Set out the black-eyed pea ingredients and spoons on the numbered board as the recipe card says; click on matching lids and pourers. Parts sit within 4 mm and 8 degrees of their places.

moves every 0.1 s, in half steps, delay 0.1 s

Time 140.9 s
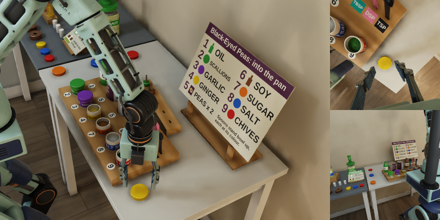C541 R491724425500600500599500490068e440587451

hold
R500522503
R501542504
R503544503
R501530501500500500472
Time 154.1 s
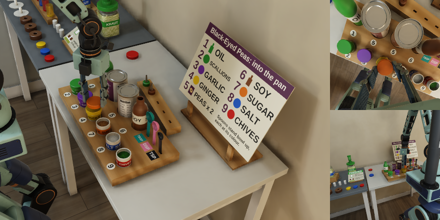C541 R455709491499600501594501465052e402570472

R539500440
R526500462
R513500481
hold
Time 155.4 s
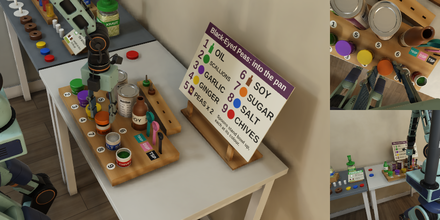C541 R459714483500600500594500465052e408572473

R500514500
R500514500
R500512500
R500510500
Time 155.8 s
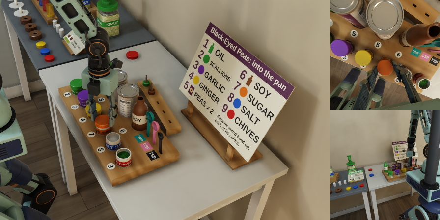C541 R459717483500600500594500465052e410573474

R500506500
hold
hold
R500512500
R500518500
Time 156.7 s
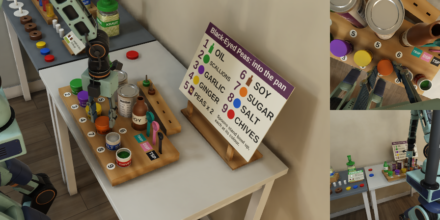C541 R459717483500600500594500465052e411574475

hold
R500518500
R500508500
R500498500
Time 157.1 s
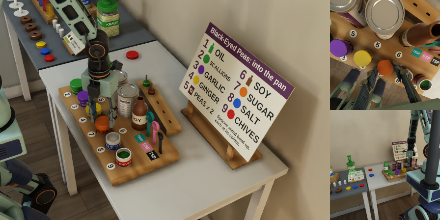C541 R459717483500600500594500465052e411574474

R499488499
hold
R500494500
hold
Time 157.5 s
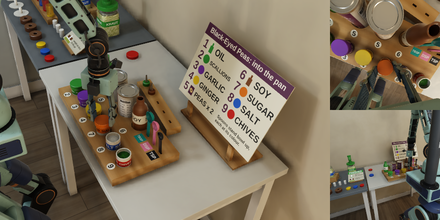C541 R459716483500600500594500465052e409573473

hold
hold
R500506500
R500512500
R500510500
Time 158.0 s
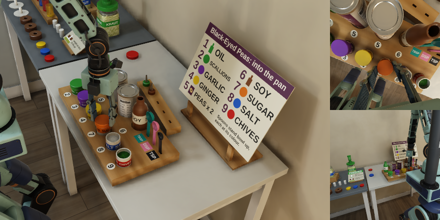C541 R458717483500600500594500465052e411573474

R500504500500500500516
hold
hold
hold
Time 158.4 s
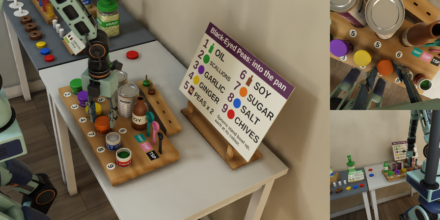C541 R458718483500600500594500465068e411574474

hold
hold
R496482504
R490464510
R475464526
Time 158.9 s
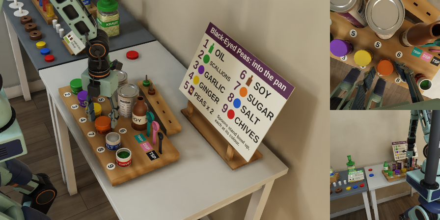C541 R458715484500600500594500465069e407572472

R459474544
R447486566
R437494581
R436500591
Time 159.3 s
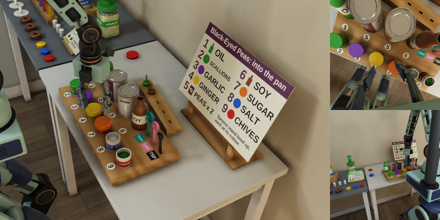C541 R449710495500600500594499465069e399570472

R440500595
R447498597
R452498601e485510544
R462498605e486514551
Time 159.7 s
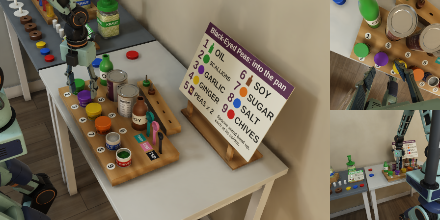C541 R436710516501600499594499465069e395571479

R470498605e492518554
R479498608
R483500609
R493504608
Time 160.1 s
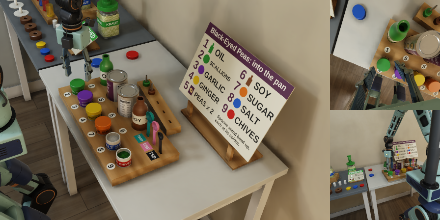C541 R430709539500600499594499465069e394576493

R503510606
R510522607
R514532606
R522536603
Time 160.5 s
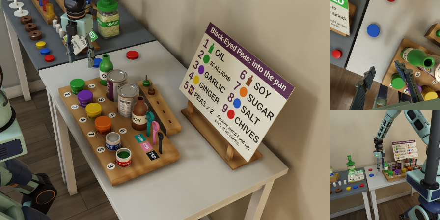C541 R431713563500600499594499465069e397587508

R528536597
R532536593
R532532584503500500500
R528524560
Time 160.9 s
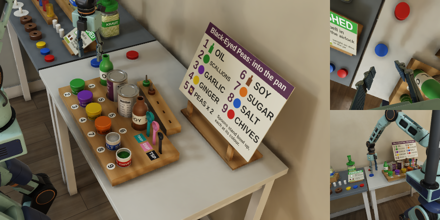C541 R436721584500600499594500465069e402603522

R519514538e507536524
R510506518
hold
hold
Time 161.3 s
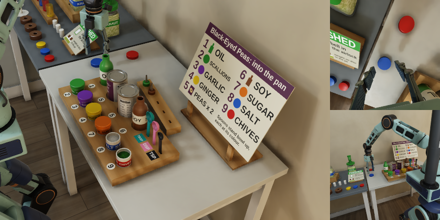C541 R440724591500600500594500465069e403608526

hold
hold
R497522500
R497544500
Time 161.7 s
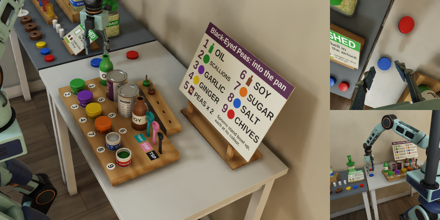C541 R440724591500600500594500465069e403608526

R499546501
R500532500500500500472
R500518500
R500510500
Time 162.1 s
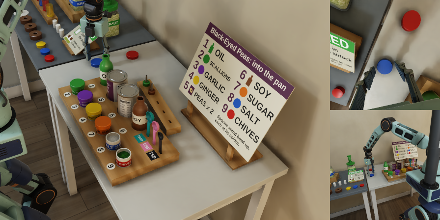C541 R439733591500600500594500465060e404612528

hold
hold
hold
hold
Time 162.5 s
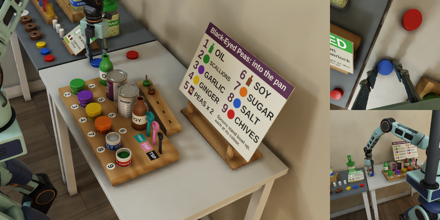C541 R439733591500600500594500465052e404612528

R499482496
R497462489
R491446469
R485444446
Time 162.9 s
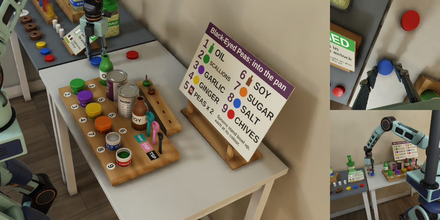C541 R438726588500600500594500465052e403606525

R482444427
R482448415
R482452410
R485452407
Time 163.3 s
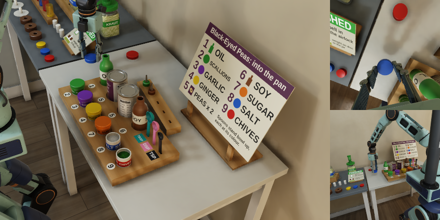C541 R434714570500600501594500465052e398589511

R490454404
R496458401
R499472398
R504488395
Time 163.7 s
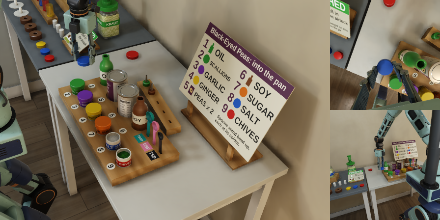C541 R433706552500600501594500465052e396577494

R510500395e492474445
R514504394
R520504397
R526504396
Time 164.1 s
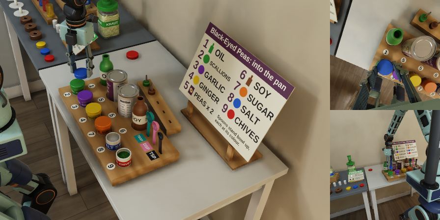C541 R435706529500600501594500465052e395572481

R531506399
R536506401
R543504402
R548504405
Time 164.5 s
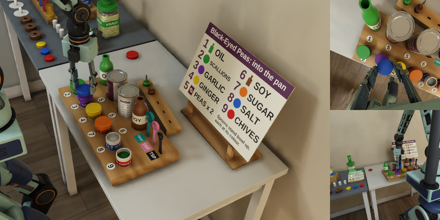C541 R442707507499600501594501465052e397569471

R553504406
R556504409
R558506412
R563506413
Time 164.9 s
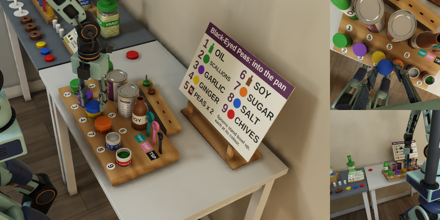C541 R454708486499600501594501465052e402570468

R563504424
R557504433
R543502453
R529502470
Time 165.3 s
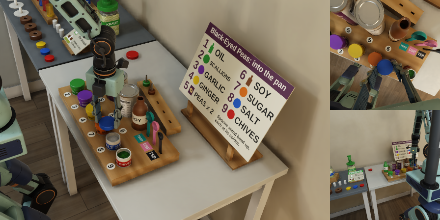C541 R466709470499600501594501465052e410572468

R514502486
hold
R500498500
hold
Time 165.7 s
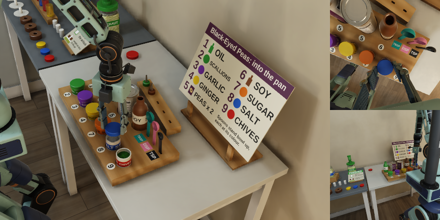C541 R469709467500600500594500465052e411572468

hold
hold
hold
R497516494
R496530490
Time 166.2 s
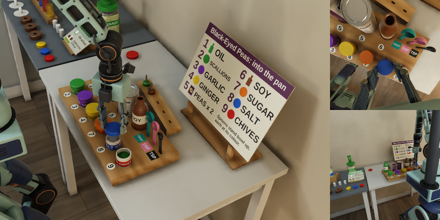C541 R469710467500600500594500465052e412573468

R499528493
R499520499
R500516500
R500514500
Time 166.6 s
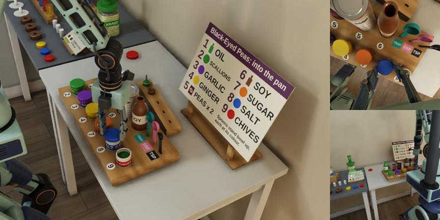C541 R468715466500600500594500465052e416574469

R500510500e507504510
R500508500
R499508501
hold
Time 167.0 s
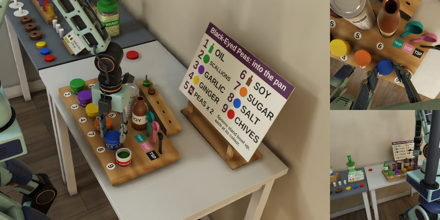C541 R468717466500600500594500465052e418575471

R500504500
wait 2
R500512500
R500518500
R500524500
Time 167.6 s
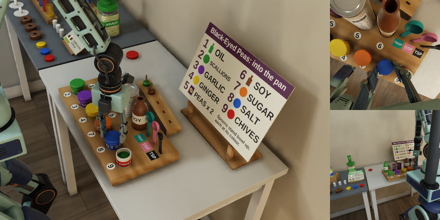C541 R468717466500600500594500465052e418575471

R500528503
hold
R499530501
hold
hold
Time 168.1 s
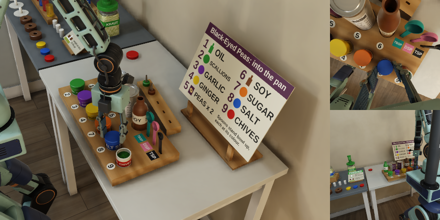C541 R468717466500600500594500465052e418575471

R500518500
R500508500
R500498500
R500488500
R500486500
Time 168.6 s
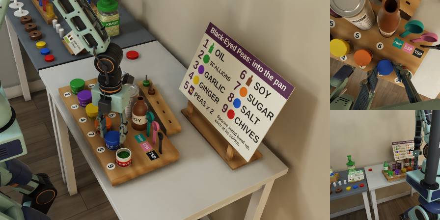C541 R468716466500600500594500465052e417575470

hold
hold
hold
hold
R500506500
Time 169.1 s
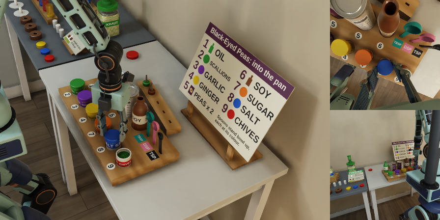C541 R468715466500600500594500465052e416574470

R500512500
R500510500
R500504500500500500516
R499502501
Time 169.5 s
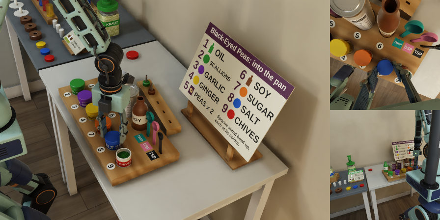C541 R468717466500600500594500465057e418575470

hold
hold
hold
hold
R500482503
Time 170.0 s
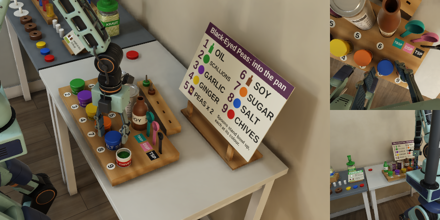C541 R468717466500600500594500465068e418575471

R500460511
R498448534501500499500
R494444558
R492446579503500500500
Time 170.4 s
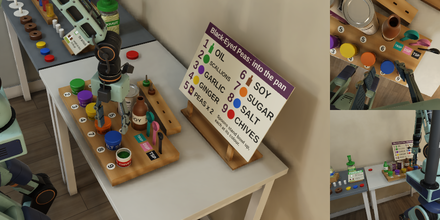C541 R468707473501600501594500465068e408571469

R494450592504500499500
R495458599
R496466605504500499500
R497476606506500500500
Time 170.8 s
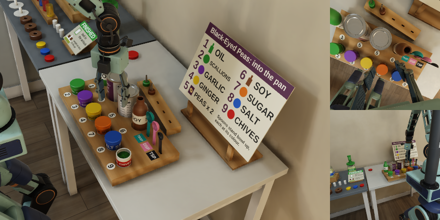C541 R467697497502600503594499465068e402570470

R498480608506500500500
R498484608506500500500e500510540
R500484609507500499500
R501484610
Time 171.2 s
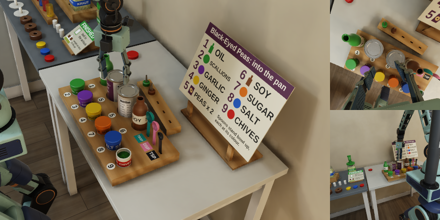C541 R466694518502600506594500465068e403572478

R503484606504500499500
R504486607506500497500
R506490609507500499500
R507498607507500499500
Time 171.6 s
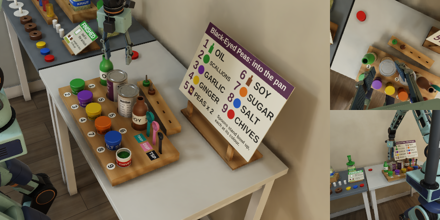C541 R467691541504600509593500464068e405576488

R510508607
R508526603504500499500
R510544596506500497500
R511554595506498497500
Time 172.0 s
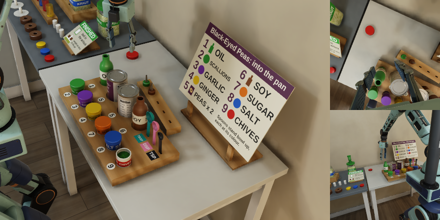C541 R469696564504599512593500464068e410586502

R512556593506500497500e519560563
R514556592507500499500e518564562
R515556590507500499500
R517556589506500497500
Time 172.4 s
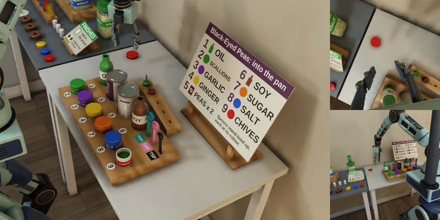C541 R472708585505599515594500465068e415601516

R517556589506500497500
R515554585506500497500
R516548575
R515534556504500499500
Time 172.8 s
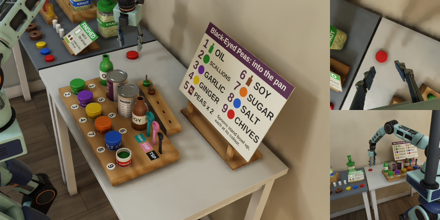C541 R475720603506598517594500465068e420620526

R512522537
R506510517
hold
R503500500
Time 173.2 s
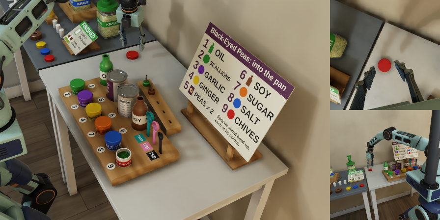C541 R476723608506598518594500465068e421627528

R503500500501500499500
hold
hold
hold
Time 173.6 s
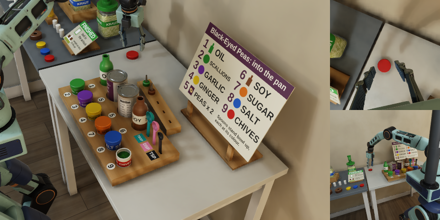C541 R476723608507598518594500465068e421626528

hold
R496512501
R493524504
R493530504
R497528503
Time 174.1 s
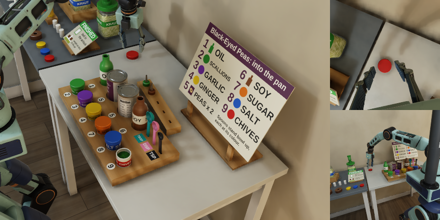C541 R475726609507598518594500465068e421628529

R499528501
R500526500500500500472
R500520500
R501508501
